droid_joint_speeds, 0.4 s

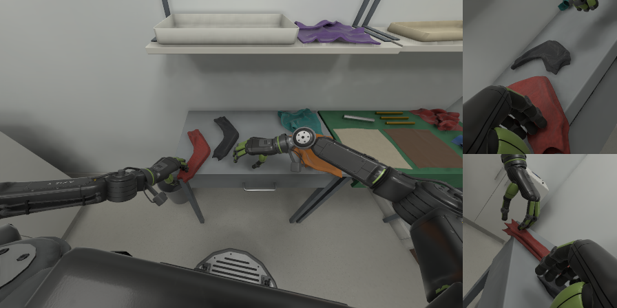R joints 64 34 -76 92 112 -45 -54, 456 23 831, 0 37 -93, 0 93 37, 62, tips 15 8 124, 21 85 126, 4 85 125, -13 86 121, -28 88 109. L joints 59 86 -97 135 -2 -34 80, 382 266 786, 28 -9 -96, -91 31 -29, 40, tips 15 -19 125, 21 -74 126, 4 -74 126, -13 -75 122, -27 -76 109. Torso joints 341. Base. Head 10 50. Camera 97 15 1305, 63 11 -77, 17 -98 0

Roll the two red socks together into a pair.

[0.00, 0.00, 0.00, 0.00, 0.00, 0.00, 0.00, 0.36, 0.000, 0.000, 0.000, 0.000, 0.000, 0.000, 0.000, 0.000, 0.000, 0.000, 0.000, 0.000, 0.000, 0.000, 0.000, -0.39, -0.02, -0.06, -0.12, -1.62, -0.09, 1.26, 0.55, 0.000, 0.000, 0.000, 0.000, -0.004, 0.000, 0.000, -0.003, -0.002, 0.000, -0.003, 0.000, 0.000, -0.003, 0.000, 0.000, 0.000, 0.000, 0.000, 0.00, 0.00]
